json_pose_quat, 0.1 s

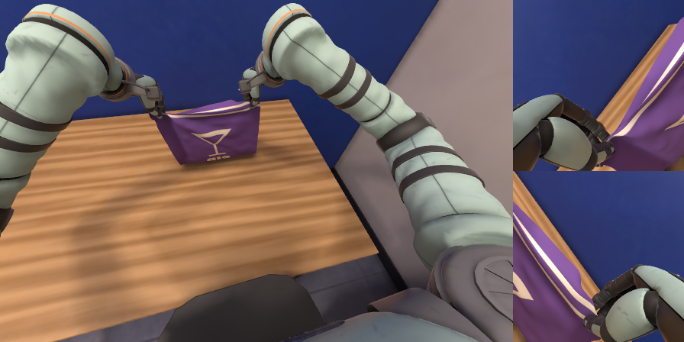R 541 -123 1074, 10 2 -99, 98 19 10, 0, tips 13 36 102, 18 48 105, 3 48 104. L 546 96 1075, 10 -2 -100, -98 19 -10, 0, tips 15 -37 103, 17 -49 105, 3 -49 105. Base. Head -15 45. Camera 149 -21 1339, 57 -18 -80, -26 -97 4
{"right": {"position": [0.541, -0.123, 1.074], "rotation": [0.033, 0.637, 0.769, 0.038], "gripper": 0.000, "thumb": [0.013, 0.036, 0.102], "index": [0.018, 0.048, 0.105], "middle": [0.003, 0.048, 0.104]}, "left": {"position": [0.546, 0.096, 1.075], "rotation": [0.032, -0.633, 0.772, -0.038], "gripper": 0.000, "thumb": [0.015, -0.037, 0.103], "index": [0.017, -0.049, 0.105], "middle": [0.003, -0.049, 0.105]}, "base": [0.000, 0.000, 0.000], "head": [-0.262, 0.786]}

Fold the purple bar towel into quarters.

{"right": {"position": [0.519, -0.122, 1.055], "rotation": [0.018, 0.638, 0.770, 0.022], "thumb": [0.015, 0.050, 0.096], "index": [0.017, 0.036, 0.100], "middle": [0.003, 0.045, 0.102]}, "left": {"position": [0.523, 0.097, 1.056], "rotation": [0.020, -0.634, 0.773, -0.021], "thumb": [0.016, -0.051, 0.096], "index": [0.017, -0.038, 0.100], "middle": [0.003, -0.043, 0.102]}, "head": [-0.260, 0.785]}
